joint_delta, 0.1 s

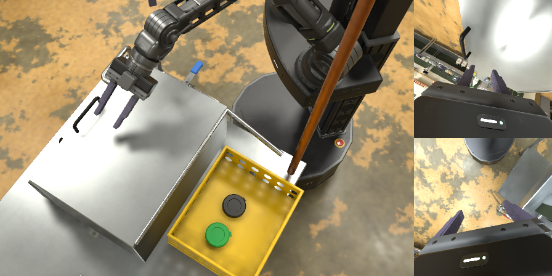R joints -18 24 -11 78 -16 81 11, 549 -199 1067, 0 0 -100, 0 100 0, 110. L joints -56 62 -98 76 42 43 26, 725 297 1179, 67 40 -62, -67 68 -28, 46. Torso joints 538. Camera 593 862 2167, -8 -41 -91, -97 23 -1

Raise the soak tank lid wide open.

R500500500501500500500500 L540548497417529521565497
